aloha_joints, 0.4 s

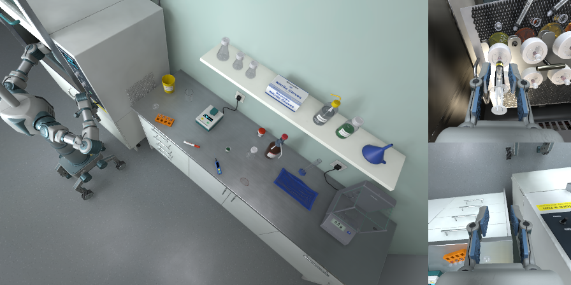R joints -36 106 68 136 -62 99 -114, 292 -296 169, 0 0 -100, 7 100 0, 36. L joints 103 33 -84 68 -87 102 -156, 608 240 139, 0 0 -100, 20 98 0, 30. Torso joints 322. Base. Camera 92 -1365 1502, 41 21 -89, 63 -77 11
[1.790, 0.580, -1.473, 1.182, -1.518, 1.782, -2.728, 0.31, -0.622, 1.842, 1.184, 2.382, -1.073, 1.734, -1.994, 0.38, 0.322, 0.000, 0.000, 0.000]

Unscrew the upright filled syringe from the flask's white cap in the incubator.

[1.791, 0.580, -1.473, 1.184, -1.520, 1.782, -2.728, 0.18, -0.622, 1.842, 1.184, 2.381, -1.073, 1.734, -1.994, 0.38, 0.322, 0.000, 0.000, 0.000]
